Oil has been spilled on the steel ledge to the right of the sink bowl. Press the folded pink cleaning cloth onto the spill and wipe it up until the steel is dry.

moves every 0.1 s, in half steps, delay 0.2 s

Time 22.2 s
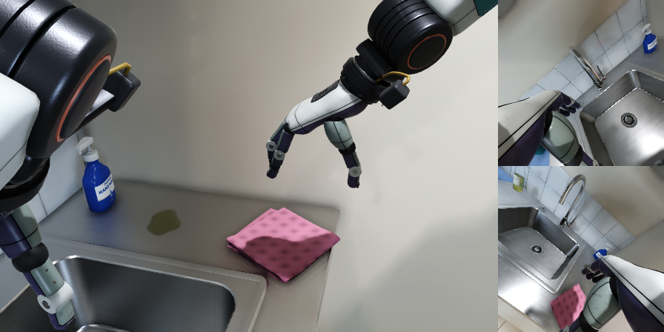C529 R517577379500600500405500530093t515490622i521603619m504605623r487605619l472601598e605480365 L448560309500600500596500470093t515510622i521397619m504395623r487394619l472398598e464530220

hold
Rt507504501i500503499m500501500
Rt534523501i501509496m500510498r500504498
Rt556553489i503523487m500522492r498514493l497504497
Rt551578469i505529479m500531485r497523486l494509493
Rt515586455i504526478m501534477r496529478l491515487
Rt488564462r497520483l492515485
Rt479536478i501506493
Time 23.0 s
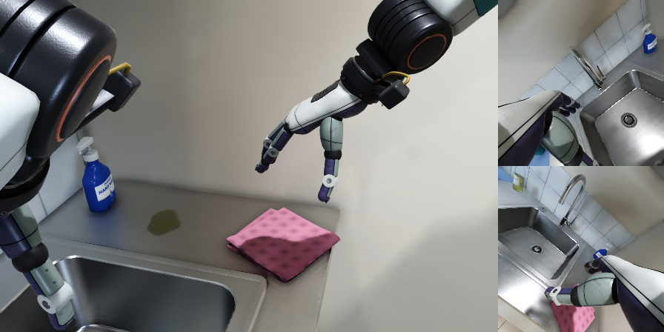C529 R517577379500600500405500530064t577553605i525630603m504632612r485624610l467608594e605480365 L448560309500600500596500470093t515510622i521397619m504395623r487394619l472398598e464530220

Rt489513491m500503496r499505494
Rt492505498i500501498
R503510501501500502500t495502501i500500499l499500500
R506528506501500504500t496501501
R508550512502500506500t498501500
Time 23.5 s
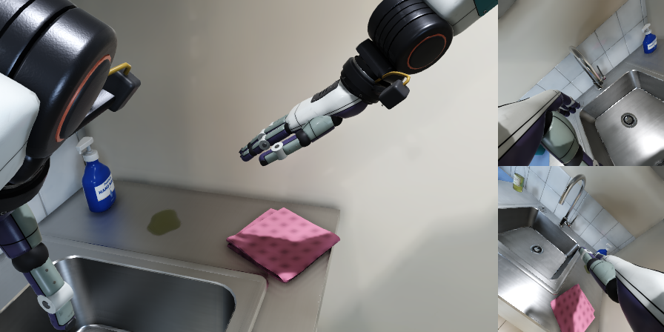C529 R517577379500600500405500530027t558603574i527640592m505649597r483641593l461621581e606481366 L448560309500600500596500470093t515510622i521397619m504395623r487394619l472398598e464530220

R512570515503500508500 L503498501
R512582515503500509500i500500501 L502498499
R512590517504500511500t501500500
R512594517504500511500
R512596515504500511500t499500500
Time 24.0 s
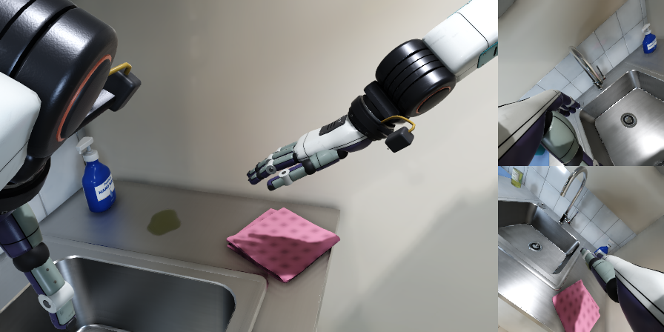C529 R519595383492600502405492530026t555604575i526640592m505649597r483641593l460620581e616507377 L448560309500600500596500470093t515510622i521397619m504395623r487394619l472398598e464530220

R512596515506500511500t497501500i500500499
R512596515506500511500
R510590511504500511500t499501500
R509578507503500509500t501500500
R508560504504500505500
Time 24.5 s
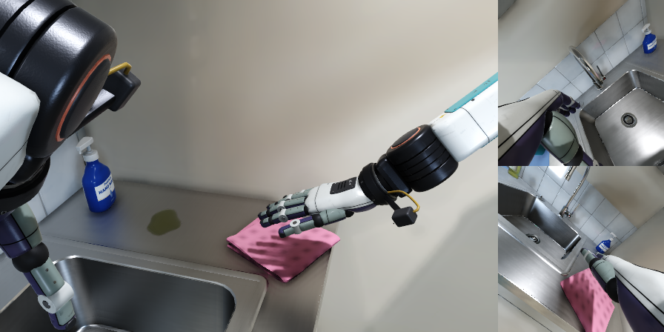C529 R522621387481598505406481529025t554604575i526640592m505649597r483641593l460620581e618530382 L448560309500600500596500470093t515510622i521397619m504395623r487394619l472398598e464530220

R505542502503500503500t499500500i500500501
R504522501501500504500t500500499
R504508501t501500500
hold
hold
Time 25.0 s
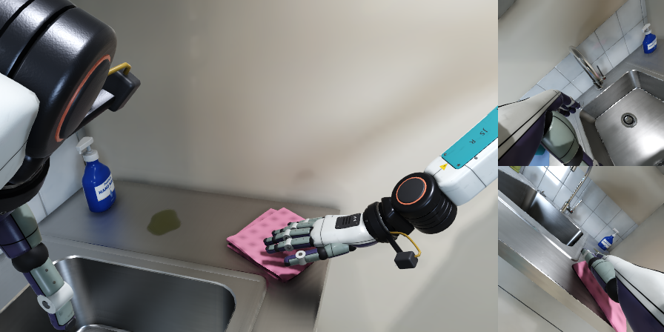C529 R523634388476597507407475529026t555604574i526640593m505649597r483641593l460620581e616537383 L448560309500600500596500470093t515510622i521397619m504395623r487394619l472398598e464530220

R500498500
Ri500500499 L500500500
R502504499 L500500500
R502518499
R501526502
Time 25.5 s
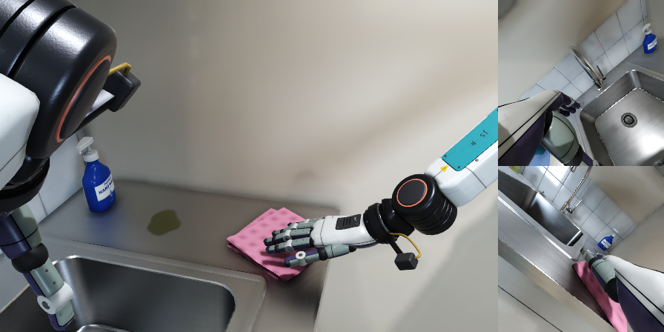C529 R523634389477597507407475529026t556604574i526640592m505649597r483641593l460620581e615537383 L448560309500600500596500470093t515510622i521397619m504395623r487394619l472398598e464530220

R501524502
R498520501
R492516507i500500501
R484512516m500499502
R476508523499504496500i500499501 L499500503
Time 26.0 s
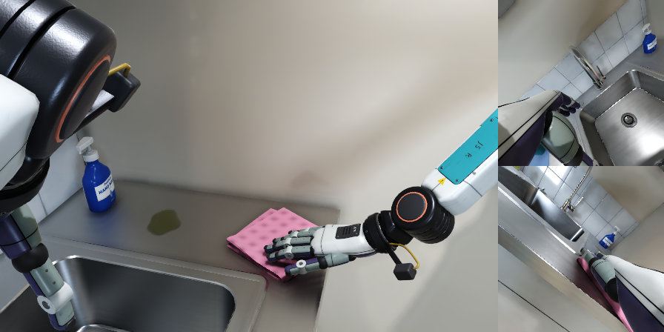C529 R522639389476597508408474529027t556604574i527641591m505652594r483642591l460620581e611539385 L448560309500600500596500470093t515510622i521397619m504395623r487394619l472398598e464530220

R469508526499508496500i500498502m499498503
R459510523499516496500m499497504
R454510520497524497500m499497504
R448510516496528495500r499498503
R444510511498532494500m499496505
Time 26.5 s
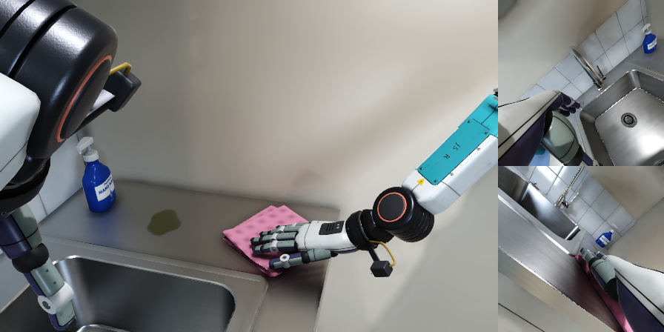C529 R513640395475596510411473536028t556604574i527642590m505653593r483643591l460620581e602541388 L448560309500600500596500470093t515510622i521397619m504395623r487394619l472398598e464530220

R441512508498534494500r499497504
R439512506498534494500i500498503m499495506
R436512505495534493500i500498503m500494507r500498503
R436512505495534493500m500493509
R436510505495534493500m501492509r501497504
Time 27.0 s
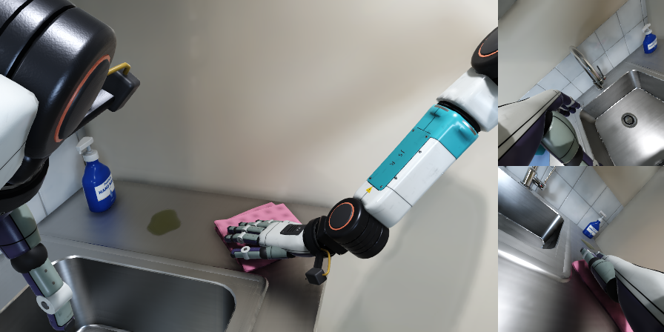C529 R497640398479596518426472561028t556604574i527640592m503653593r481643590l460620581e582545391 L448560309500600500596500470093t515510622i521397619m504395623r487394619l472398598e464530220

R434512504494532494500m501491510l501498502
R435514501494530494500i500500499m502493509r502497504
R442514499494528494500m503492510l501499501
R455512499494520494500m504491511l500501499
R470512500492514494500m503493508r503496505
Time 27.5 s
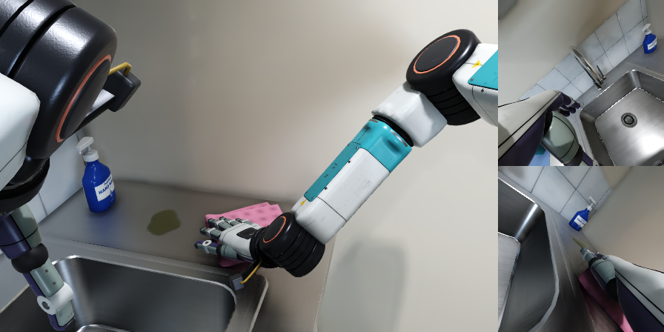C529 R481640400485596524449472582027t556604574i527640593m501653593r481643590l460619582e560550388 L448560309500600500596500471093t515510622i521397619m504395623r487394619l472398598e464530220

R487510498i500500501m501493507r504496506
R499508498m499496504r505495507
R503508497495498498500i500501500r506494508l500500499
Rm497499501r506494508l500499501
R501510497m497499500r506493508
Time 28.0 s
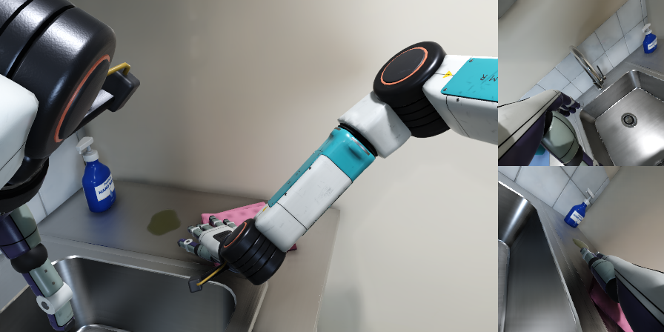C529 R475640400488596524457473586024t556604574i527640593m507645602r480644589l460621581e554551386 L448560309500600500596500470093t515510622i521397619m504395623r487394619l472398598e464530220

R501504497m496500499
R501488497i500500499m496499500r506492509
R501472497493496498500m495500500r507491510
R510466499495490498500m496500500r505491508
R522468501497482499500m500502498r501496504
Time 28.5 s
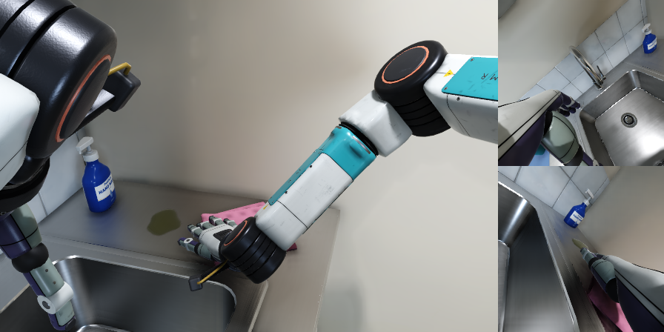C529 R475638400489597523457474586024t556604574i527641592m505645602r484640594l460620581e556549387 L448560309500600500596500470093t515510622i521397619m504395623r487394619l472398598e464530220

R532482501498472501500m501503497r497504496
R538494500498466501500r496507494e566482513
R542500498498464501500m501502498e569484510
R540500499499462503500m501502498r498503497e572488507
R542500500499462503500
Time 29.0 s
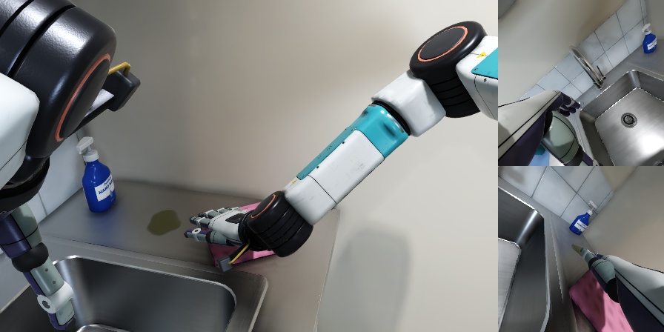C529 R482633400484597518438476574025t556604574i527641591m504647599r484640594l460620581e573544391 L448560309500600500596500470093t515510622i521397619m504395623r487394619l472398598e464530220

R543500502498464501500
R540502501498464501500
R539504501499464503500
R539504501499464503500
R537504502499466503500
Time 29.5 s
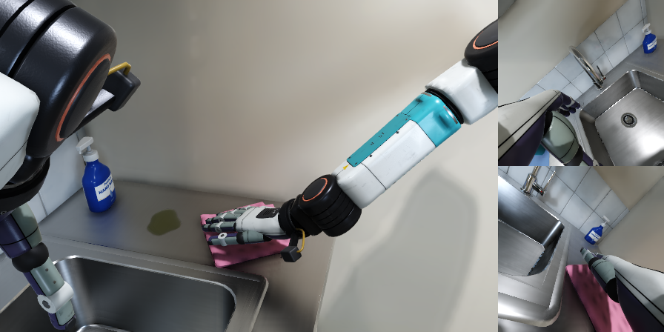C529 R493634400478597511416475548026t556604574i527641591m505649597r482642593l460620581e590542390 L448560309500600500596500470093t515510622i521397619m504395623r487394619l472398598e464530220

R528504503499472503500
R522504501498478501500
R511502500
hold
R500500500500500500500
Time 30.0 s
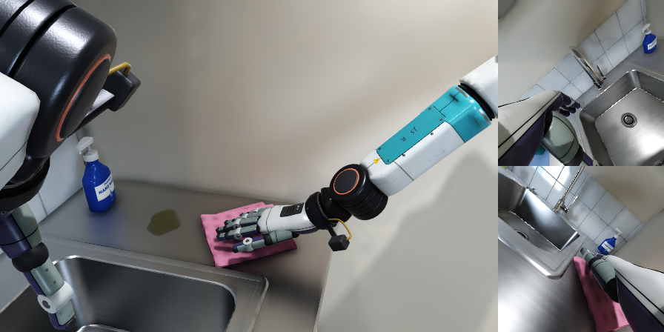C529 R501635400474597504406474524026t556604574i527641591m505649597r482642593l460620581e597541389 L448560309500600500596500470093t515510622i521397619m504395623r487394619l472398598e464530220

hold
hold
R500502500
R497518499504502501500
R497534499506502500500
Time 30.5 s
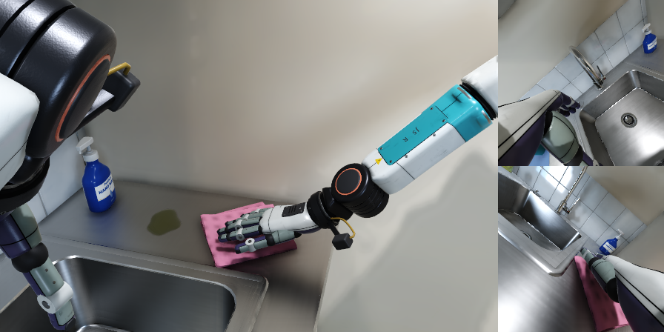C529 R501635400474597504406474524026t556604574i527641591m505649597r482642593l460620581e597541389 L448560309500600500596500470093t515510622i521397619m504395623r487394619l472398598e464530220

R497538499504500501500
R497532499501500502500m500499501
R494520502499502498500i500499501m500499502r500499501
R488510508498506494500r500498503
R477510514497512492500i500498503m500497505r500497504
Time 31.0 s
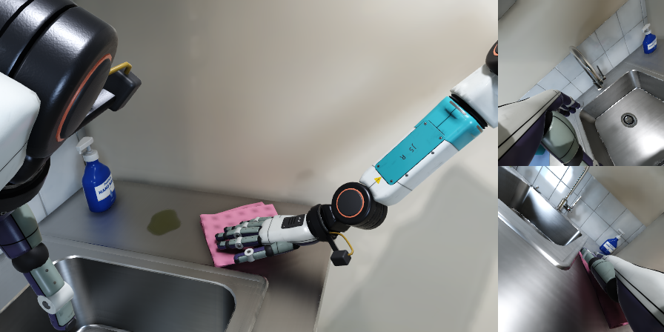C529 R500641400471595508408470524030t556604574i527643588m504654592r482644589l460620581e592544390 L449560309500600500596500470093t515510622i521397619m504395623r487394619l472398598e464530220

R474512516498516494500m499494508r500496505
R472514512496520495500i499497504r500497504
R468516511495524493500m499493508r500496504
R466516512497526492500r499496505
R465514510497524492500i499497504m499493508r499495506
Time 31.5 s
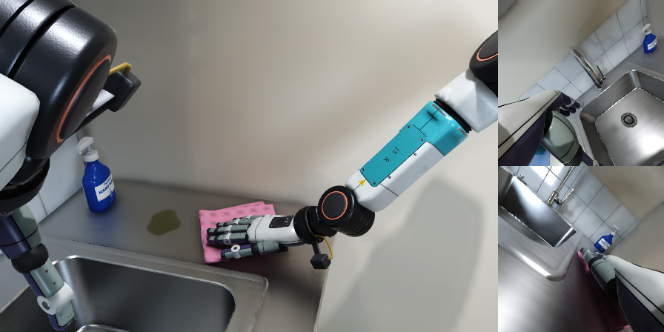C529 R493641403471595512412469536029t556604574i527642589m505653593r483644590l460620581e585546390 L448560309500600500596500470093t515510622i521397619m504395623r487394619l472398598e464530220

R467514507495524491500i499495505
R468516507495524491500r500495506
R472516505495520491500i500496504r500494506
R476516504493516492500i501498503r500494506
R488516502i501496505m499494508r501494506
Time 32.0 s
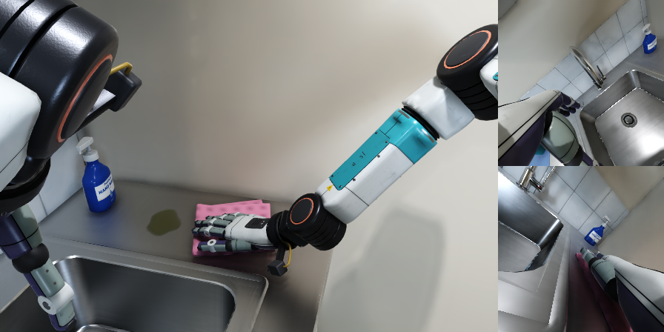C529 R483641405474595519423468555028t556604574i526641590m504652594r482643591l460620581e574548390 L448560308500600500596500470093t515510622i521397619m504395623r487394619l472398598e464530220

R498516501m499493508r501496505
Rm500492509
Ri500496505m500493508
R503514501i500497504m500492509r501495506
R503498501495500493500i500496505r501494507
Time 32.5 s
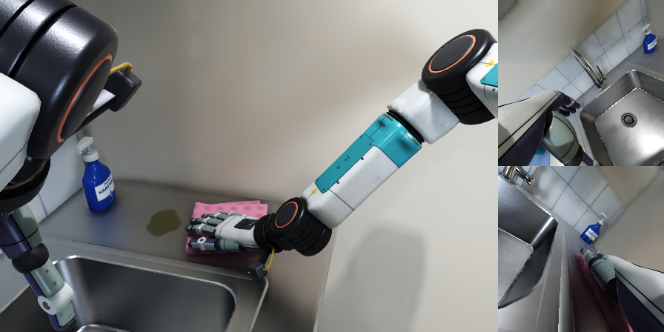C529 R480640406475595520426468559027t556604574i527640591m504651595r482642592l460620581e571549390 L448560308500600500596500470093t515510622i521397619m504395623r487394619l472398598e464530220

R505484502496498495500m500492509
R513484508496488495500r501496505
R522486516497478499500i500501498
R531490523498474501500i500503496m500497503r500504496
R534496526498470501500m500503497
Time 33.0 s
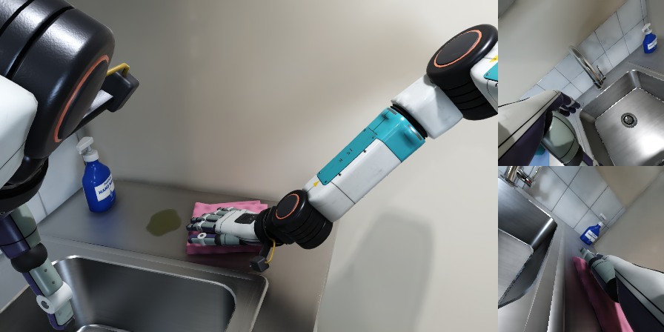C529 R482637407475595518422469554022t556604574i527637596m504645603r483636599l460620581e577546391 L448560309500600500596500470093t515510622i521397619m504395623r487394619l472398598e464530220

R530500526500468500500m500506494
R527504522499472498500m500506493r500503497
R517502513499484498500r500502497
hold
hold
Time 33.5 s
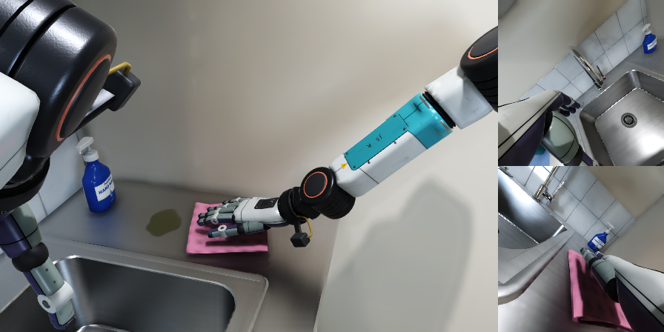C529 R490637413471595511410469532025t556604574i527640592m504649598r483641594l460620581e586546390 L448560309500600500596500470093t515510622i521397619m504395623r487394619l472398598e464530220

hold
hold
hold
hold
hold
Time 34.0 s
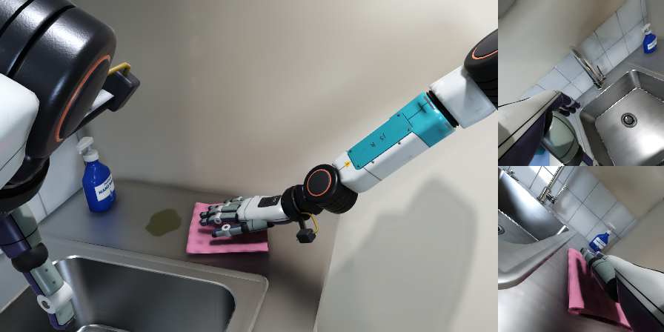C529 R490637413471595511410470531026t556604574i527640592m504650597r483642592l460620581e586546390 L448560309500600500596500470093t515510622i521397619m504395623r487394619l472398598e464530220

R499502498
R500520500
R500536500
R502540499
R502536499i500499501m500499502
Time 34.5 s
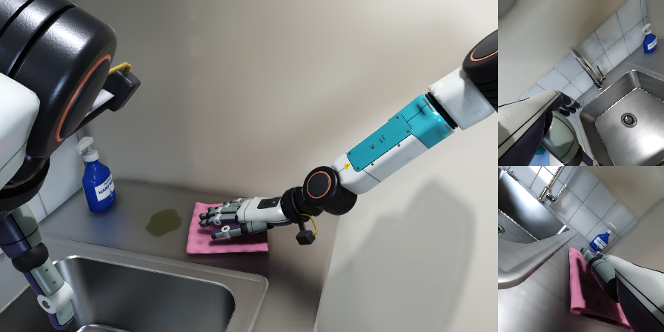C529 R490639413471595511410469531026t556604574i527640592m504650597r483642592l460620581e585547390 L448560309500600500596500470093t515510622i521397619m504395623r487394619l472398598e464530220

R496524501i500497505m500498503r500499501
R489518504i500496506m500496505
R481516507t500499502r500498503
R477518508t499499503i500497504m500496505
R478518510i500497504m501495507
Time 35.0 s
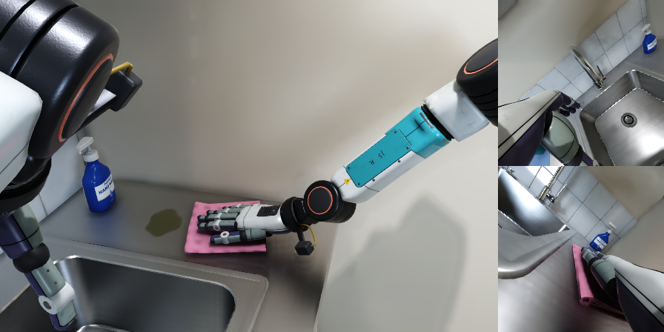C529 R487642414468594512411466531029t557604573i527643589m504653592r482644589l460621580e583551390 L448560309500600500596500470093t515510622i521397619m504395623r487394619l472398598e464530220

R482520508i500497504m501495506r500497503
R483520506497502492500m501493508
R487520505t499499503i500496505m500493509
R489518504497502491500m500494508r500496504l501500501
R489518504497502491500i500496505m500493509r500497503
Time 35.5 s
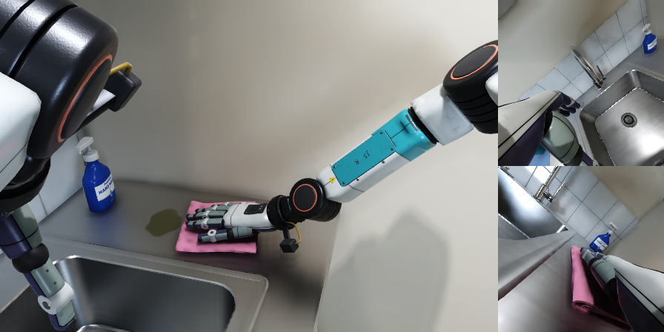C529 R481642415467594512412465532028t556604574i527642590m505652594r482643590l460620581e578553390 L448560309500600500596500470093t515510622i521397619m504395623r487394619l472398598e464530220

R488520502497504491500i500495505m500495506
R488520502i500495505m500494506r500499502
R488520502496502489500t499499501i500495506m500494506l499501499
R491520503496502489500i500495506m500495506r500498503
R492522503497502491500t499500500m500493508r500496505
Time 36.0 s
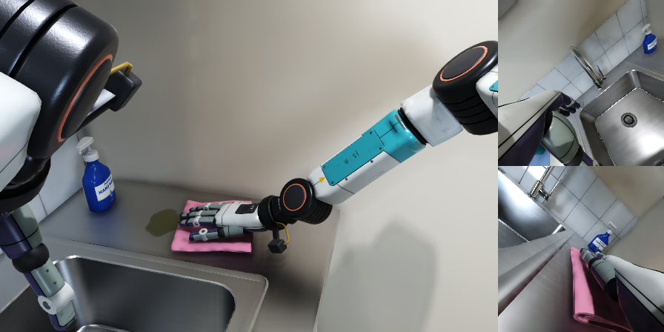C529 R478641416467594513413465535027t556603575i527640591m505651595r482642591l461620582e575552389 L448560308500600500596500470093t515510622i521397619m504395623r487394619l472398598e464530220

Rt499500500r501495505
Rm500492509r501495505
R504522501r501496505
Rt501500499r500497504
R498520501t499501499
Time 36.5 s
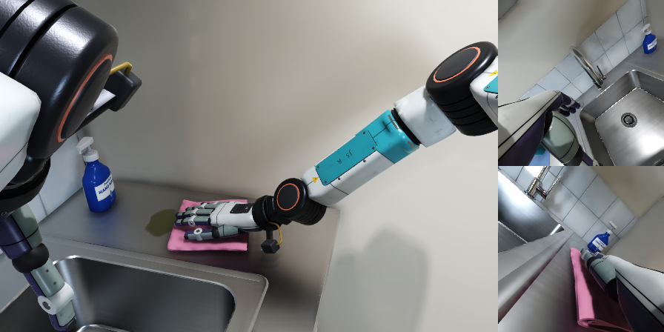C529 R476641416467593514414464536027t554603575i527640592m505650596r482641592l460621581e573553389 L448560309500600500596500470093t515510622i521397619m504395623r487394619l472398598e464530220

R492520501494502489500t500501499m499492508r501496505
R488520502494504489500t500501500
R488520502t501500500
R490520501495502491500i501496505m499492509
R490520501495504491500m500491509r501497503
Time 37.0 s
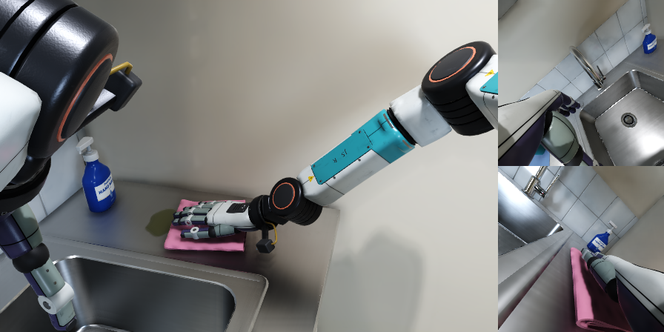C529 R473641416468594515414465538026t555604574i527640593m505650597r482641593l460621581e571552389 L448560308500600500596500470093t515510622i521397619m504395623r487394619l472398598e464530220

R488520502496504489500
R486520503496504489500i500497504m499492508
R487520500m499491509
R490520501495502491500i500498502m499491510
R488520502495502491500i500497503
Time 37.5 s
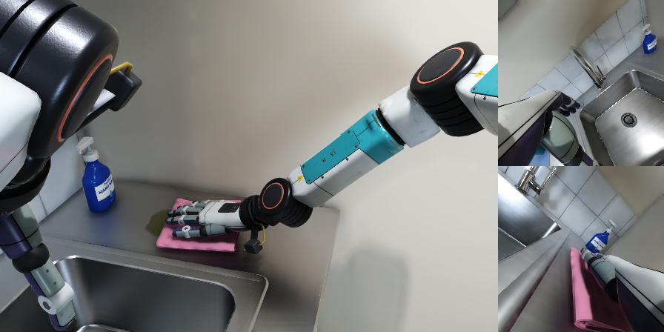C529 R470641417468594516416465541025t555604574i527640593m505649597r483640594l460621581e566552389 L448560308500600500596500470093t515510622i521397619m504395623r487394619l472398598e464530220

R487520500494504489500m499492509
R487518500i501498502m499493508
R485518501495502491500i501497503r500498502
R485518501495502491500m500493507
R487518500494502489500m500492508
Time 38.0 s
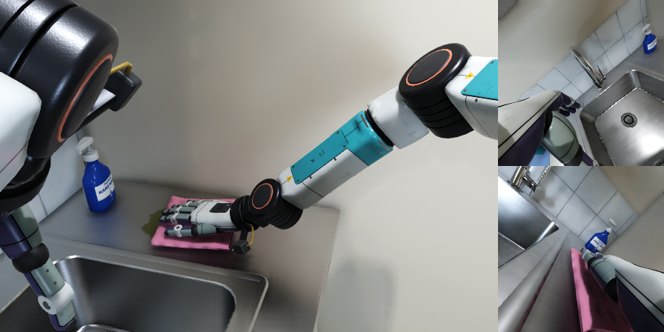C529 R466640418469594517417465543026t555604574i527639593m504649598r483640594l460621581e562553388 L448560309500600500596500470093t515510622i521397619m504395623r487394619l472398598e464530220

R487518500494502489500i501498502r501498503
R487518500495502491500m500493507
Ri501497503r501498502
R499518498495500491500i501498502r500499501
Rm500493508
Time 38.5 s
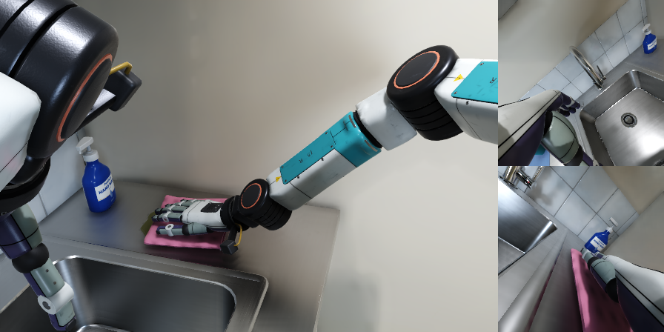C529 R462640418470594517418465546025t555604574i527639593m504649597r483641594l460621581e559553387 L448560309500600500596500470093t515510622i521397619m504395623r487394619l472398598e464530220

R502518499
R500518500
R497518499m500493508
R494518500i501498503
R492518501
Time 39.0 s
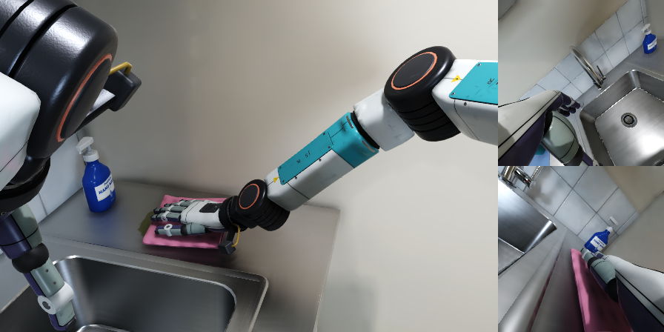C529 R462641418470594518419465546026t555604574i527640592m504650597r483641593l460621581e558553387 L448560309500600500596500470093t515510622i521397619m504395623r487394619l472398598e464530220

R492516501m500493508
R492516501i501497504m500493508
R492518501m500492508
R492516501i501497503
R493516498
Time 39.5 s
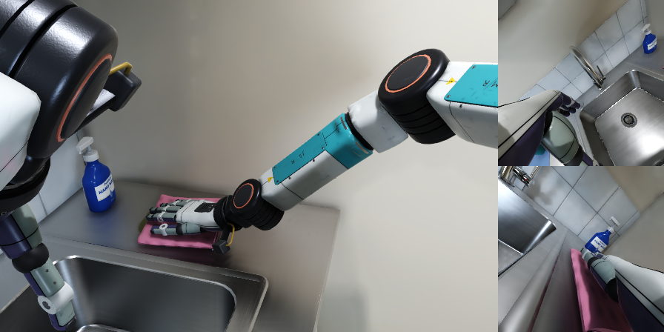C529 R459641419470594517419465547027t555604574i527640592m504650596r483642592l460621581e555554386 L448560309500600500596500470093t515510622i521397619m504395623r487394619l472398598e464530220

R491518499i501498503
R492518501i501497503m501492509
R492518501
R491518499i500498503
R493518498i500497503
